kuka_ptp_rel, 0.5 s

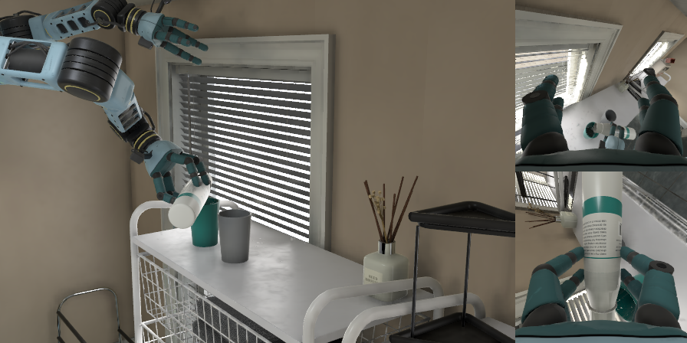R joints 88 75 -115 123 33 -101 -59, 411 -464 994, 21 -76 -61, -32 54 -78, 43, tips 19 -28 130, 19 31 131, -19 33 131, -19 -30 131. L joints 103 -19 -83 57 -117 37 -33, 522 -340 1299, 52 -77 -36, -71 -63 32, 112, tips 19 66 131, 19 -66 131, -19 -66 131, -19 66 131. Torso joints 783. Camera -354 -1459 1287, 68 71 -20, 72 -69 0

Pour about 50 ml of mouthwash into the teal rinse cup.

R: PTP_REL {A1 2.21, A2 14.71, A3 3.83, A4 9.10, A5 -3.01, A6 12.56, A7 4.49}
R: GRIP(28.7)
L: PTP_REL {A1 -0.06, A2 0.03, A3 0.01, A4 -0.10, A5 0.12, A6 -0.06, A7 -0.19}
